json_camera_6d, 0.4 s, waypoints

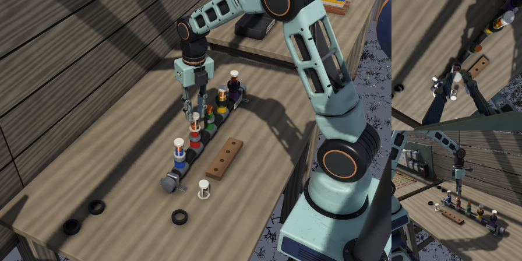R -3 -54 1325, 1 76 65, 88 -32 36, 28. Base. Camera 1004, -1 -76 -65
{"arm": {"position": [-0.003, -0.054, 1.325], "rotation": [-0.483, -0.567, 0.667, 0.876, -0.322, 0.360], "gripper": 0.028}, "base": [0.000, 0.000, 0.000]}

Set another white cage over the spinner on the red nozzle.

{"arm": {"position": [-0.003, -0.037, 1.340], "rotation": [-0.482, -0.568, 0.667, 0.876, -0.321, 0.360], "gripper": 0.026}, "base": [0.000, 0.000, 0.000]}
